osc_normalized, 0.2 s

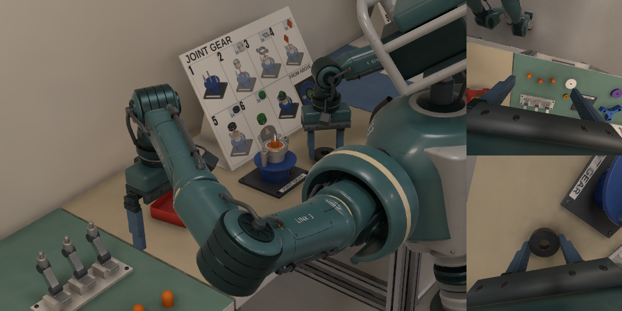R 440 -274 25, -1 0 -100, 70 72 0, 55. L 291 395 252, 0 0 -100, 0 100 0, 110. Base. Camera -476 1090 964, 58 -65 -50, -76 -65 -4

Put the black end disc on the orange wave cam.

[0.012, 0.028, 0.218, 0.000, 0.000, 0.000, 0.17, 0.000, 0.000, 0.000, 0.000, 0.000, 0.000, -1.00, 0.000, 0.000, 0.000]
